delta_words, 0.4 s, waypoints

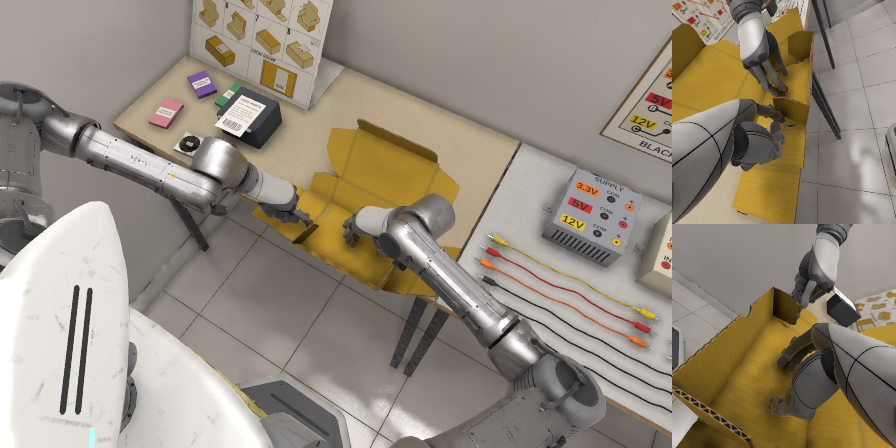R 51 932 456, -1 100 1, -85 -1 53, 45, tips 14 20 134, 26 81 136, 7 82 135, -11 44 72. L -143 919 515, -5 100 0, -100 -5 -1, 0, tips 27 -86 102, 31 -120 130, 5 -44 70, -11 -40 64. Base. Camera 1751, -2 88 48, 100 2 0

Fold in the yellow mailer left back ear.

R right 1 down 10 near 2 tipleft 1 close 20t500508499i500496499m500496499r500500497 L left 46 down 3 away 45 tipnear 3 ccw 2 tipright 1t500500500i500501501m500500499r500500500 B500500499
